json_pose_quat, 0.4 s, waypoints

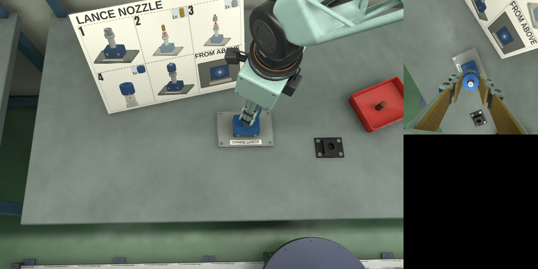R 564 338 161, 0 0 -100, 85 -52 0, 40. Camera 276 473 894, 30 -1 -96, -3 -100 0
{"arm": {"position": [0.564, 0.338, 0.161], "rotation": [0.002, 0.873, 0.488, -0.001], "gripper": 0.040}}

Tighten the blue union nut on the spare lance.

{"arm": {"position": [0.564, 0.338, 0.162], "rotation": [0.002, 0.915, 0.403, -0.001], "gripper": 0.050}}
